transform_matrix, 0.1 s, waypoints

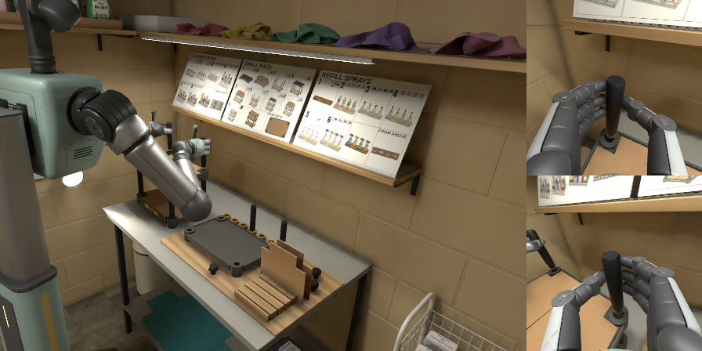R 668 -68 1144, 93 31 -18, 31 -95 0, 18, tips 0 -20 144, 23 15 147, 0 16 147, -23 16 146. L 762 227 1143, 97 8 -21, 8 -100 -1, 18, tips 0 18 144, 23 -17 146, 0 -18 147, -23 -17 146. Base. Camera -536 -1035 1619, 82 44 -37, 49 -87 6
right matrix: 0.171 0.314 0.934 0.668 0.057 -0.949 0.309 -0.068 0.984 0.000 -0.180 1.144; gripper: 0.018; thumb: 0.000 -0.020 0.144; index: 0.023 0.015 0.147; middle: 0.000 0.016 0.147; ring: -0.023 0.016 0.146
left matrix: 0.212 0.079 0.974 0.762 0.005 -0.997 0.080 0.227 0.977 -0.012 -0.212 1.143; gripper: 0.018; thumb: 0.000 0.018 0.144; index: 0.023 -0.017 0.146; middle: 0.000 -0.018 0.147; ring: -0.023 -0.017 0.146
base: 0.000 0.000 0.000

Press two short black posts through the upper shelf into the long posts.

right matrix: 0.169 0.317 0.933 0.669 0.059 -0.948 0.312 -0.069 0.984 0.002 -0.178 1.121; gripper: 0.004; thumb: 0.000 0.009 0.130; index: 0.023 -0.002 0.140; middle: 0.000 -0.001 0.140; ring: -0.023 0.001 0.140
left matrix: 0.227 0.087 0.970 0.765 -0.002 -0.996 0.090 0.230 0.974 -0.023 -0.226 1.121; gripper: 0.004; thumb: 0.000 -0.008 0.132; index: 0.023 0.000 0.139; middle: 0.000 0.001 0.139; ring: -0.023 -0.002 0.140
